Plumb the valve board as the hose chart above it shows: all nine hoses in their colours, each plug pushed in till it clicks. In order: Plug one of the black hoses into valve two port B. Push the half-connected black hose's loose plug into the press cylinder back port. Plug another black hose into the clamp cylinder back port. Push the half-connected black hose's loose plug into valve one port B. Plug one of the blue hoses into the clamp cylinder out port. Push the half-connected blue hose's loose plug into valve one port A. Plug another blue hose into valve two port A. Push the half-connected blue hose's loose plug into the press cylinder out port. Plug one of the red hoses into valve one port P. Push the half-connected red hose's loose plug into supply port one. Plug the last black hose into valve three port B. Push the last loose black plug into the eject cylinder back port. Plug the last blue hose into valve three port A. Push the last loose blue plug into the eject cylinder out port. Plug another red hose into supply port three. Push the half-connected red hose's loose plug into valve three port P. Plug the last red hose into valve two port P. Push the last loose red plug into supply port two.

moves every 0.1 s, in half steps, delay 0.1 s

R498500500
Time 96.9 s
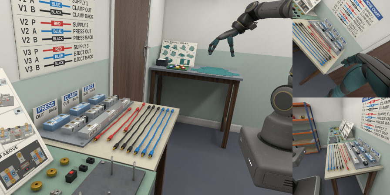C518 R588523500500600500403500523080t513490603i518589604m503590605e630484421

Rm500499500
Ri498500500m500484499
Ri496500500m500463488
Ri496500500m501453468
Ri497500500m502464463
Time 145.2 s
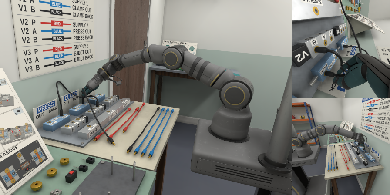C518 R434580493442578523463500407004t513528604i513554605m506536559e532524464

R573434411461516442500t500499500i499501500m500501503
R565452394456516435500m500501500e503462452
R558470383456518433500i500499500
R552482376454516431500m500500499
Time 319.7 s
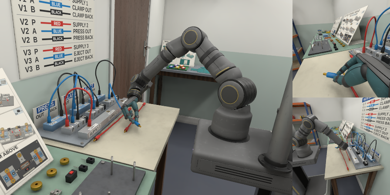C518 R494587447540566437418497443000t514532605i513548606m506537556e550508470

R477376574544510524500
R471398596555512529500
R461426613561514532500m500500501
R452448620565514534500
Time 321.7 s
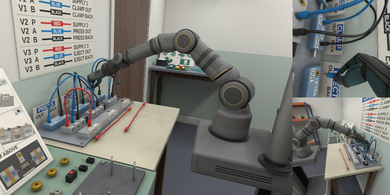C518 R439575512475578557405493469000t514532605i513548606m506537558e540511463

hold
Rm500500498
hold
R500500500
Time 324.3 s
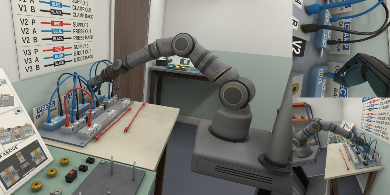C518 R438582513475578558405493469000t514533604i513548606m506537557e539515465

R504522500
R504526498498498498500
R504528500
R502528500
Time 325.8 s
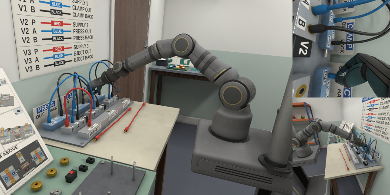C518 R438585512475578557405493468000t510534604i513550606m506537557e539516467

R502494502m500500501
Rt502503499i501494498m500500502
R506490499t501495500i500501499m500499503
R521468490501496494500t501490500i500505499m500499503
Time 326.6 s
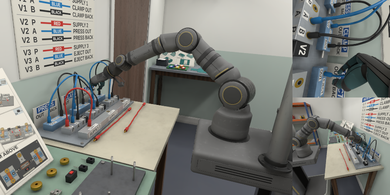C518 R443577510476579557407499463008t513524605i513555606m506536561e543509464

R557450447513448449500e517466466
R557464453515446447500
R554474457515446447500i500499500
R554480461515446447500
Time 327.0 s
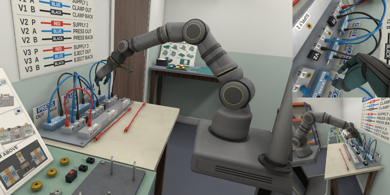C518 R452568501481580557424525440010t513524605i513556606m506537562e547502458

R554486465515446445500
R555488469515446445500
R555490473515446447500
R556492477515446447500
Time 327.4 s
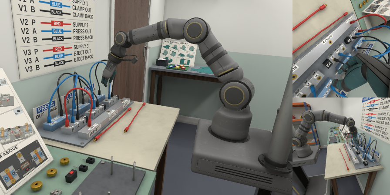C518 R461565495486579559455548425009t513524605i513555606m506537562e546501455

R556494481515446447500
R554498485515446445500
R553500489515446445500
R551500493515446445500
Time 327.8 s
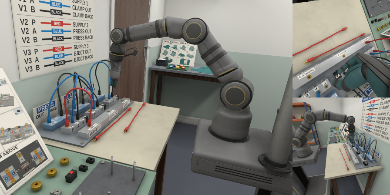C518 R470564492490577563494562422009t513524605i513555606m506537562e545501454

R549500497517446447500
R546502498517446447500
R544506500517446447500
R540508502515446447500
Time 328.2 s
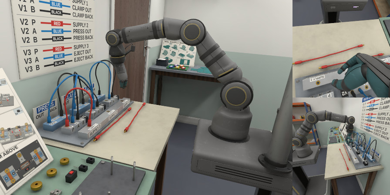C518 R478564491493574567535565432009t513524605i513555606m506537562e542502452

R536512505515446447500
R531514507515448447500
R527518509517448447500
R523524510517448447500
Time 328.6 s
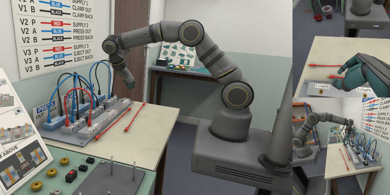C518 R484566492493570571570554454009t513524605i513555606m506537562e540503449

R519534512517446447500
R515550515515446449500
R508568517515448451500
R504592518512460461500
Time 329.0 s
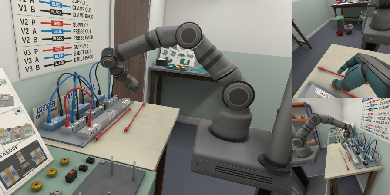C518 R488571493491566575593533482009t513524605i513555606m506537562e538505447

R500608516509472473500
R500604516
R501586512
R501556508
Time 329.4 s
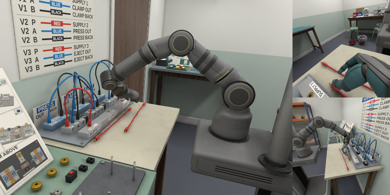C518 R488586496489564576599515502009t513524605i513555606m506537562e531513446

hold
R500510502
hold
hold
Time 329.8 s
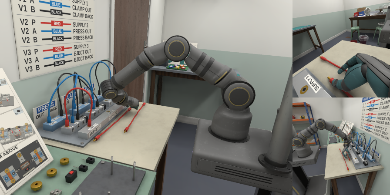C518 R488593497489563576599515503009t513524605i513555606m506537562e529516447

R497508508
R494518516
R492522517
R494520516500500498500
R501514508501502494500
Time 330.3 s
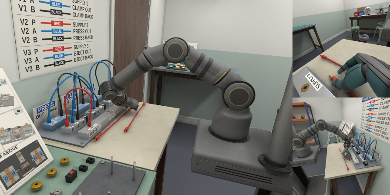C518 R487596499489564576599515502009t513524605i513555606m506537562e528518448

R510510501499506488500
R515506495500514484500
R515506493500522480500
R515504491498530480500
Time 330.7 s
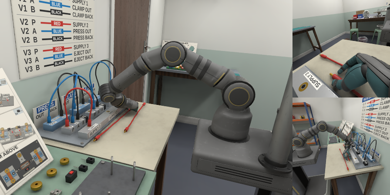C518 R488598499494564577600510500010t513524605i513555606m506537562e527522449

R513502491498532482500
R509498495497524488500
R502494496
R497488492500506498500
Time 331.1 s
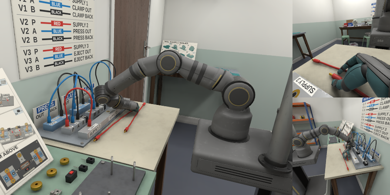C518 R491598498513564575599500484010t513523605i513555605m506537562e524530450

R494482481
R494484481
R495490487
hold
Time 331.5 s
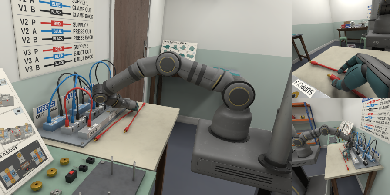C518 R490596496515564575598499481010t513523605i513555605m506537562e523530449

hold
hold
hold
hold
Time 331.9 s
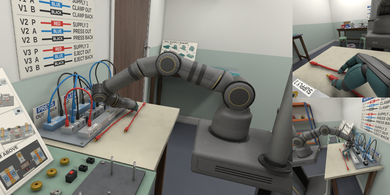C518 R490595495515564575598499481010t513523605i513555605m506537562e523530449

hold
R495504489501506508500
R490508483502512516500
R491514489504512517500
R496516502t500503500i500497500
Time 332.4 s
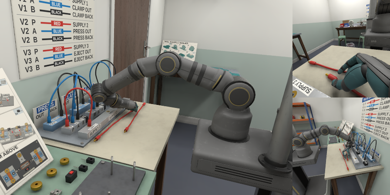C518 R489596494515564575598502479010t513523605i513555605m506537562e523531448

R501516510t500505500i500495500
R503512512t500505500i500494500
R501510510t500505500i501494500
Rt500505500i501495500
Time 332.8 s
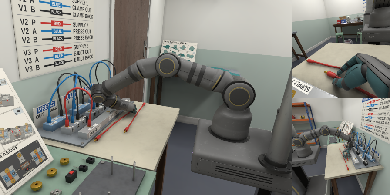C518 R489598494515564576597507475004t513527605i513550606m506537562e523532449

R499510506t500505500i500495500
Ri499500500
Rt500509497i501491497
R500508504t500510497i501490497m500500498
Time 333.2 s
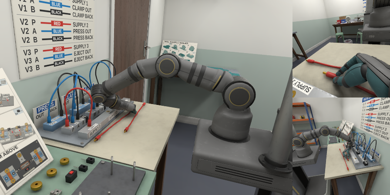C518 R489598494515563576597507475000t513530605i514546606m506537562e523532449

R499502506m500500497
R501490506
R517462516496502504500t500510497i501491497
R538434528495504506500t500511497m500500499
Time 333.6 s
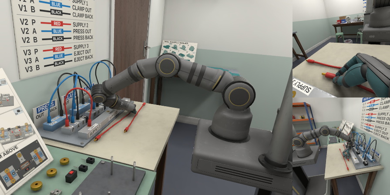C518 R489598495515564576597507475000t513530605i514545606m506537560e523532449

R571420553493506513500
R601424578490510517500m500500498
R623440598488514523500
R628454607485518527500i502490497
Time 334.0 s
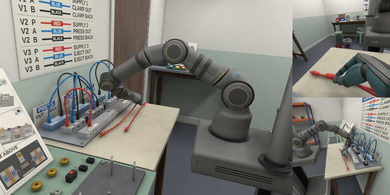C518 R498588502513567573595512473000t513530605i514545606m506537558e531517453

R611462599481526534500
R580466584478534542500t500511497
R531468553475542550500
R488470523473548552500m500500499
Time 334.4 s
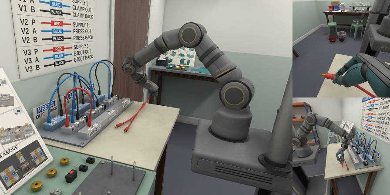C518 R516581517509576565588525459000t514530606i515544606m506537557e545504459

R454472500473550554500
R437474488471550553500
R431474483471552553500
R429476481471552553500
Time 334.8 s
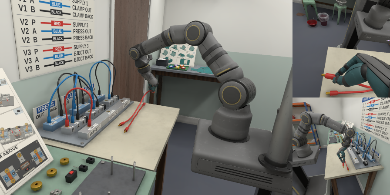C518 R512577519501586552563540434000t513530606i515544606m506537556e550503464

R429476481471552553500
R432478479471552553500m500500501
R437480482471552553500
R443482482473552554500
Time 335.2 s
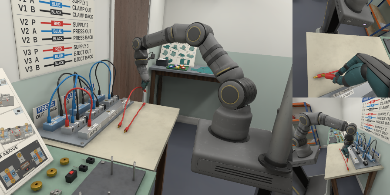C518 R500573516488591540529541414000t513530606i515544606m506537556e552504468

R451486485473552554500
R457490486471552553500m500500501
R463492486471552553500
R463496486471550553500
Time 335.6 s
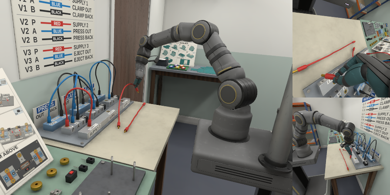C518 R491571513471590532491531405000t513530606i515544606m506537557e558502470

R457508488473550552500
R451520491473548550500
R450532497478538538500
R458536500485528527500
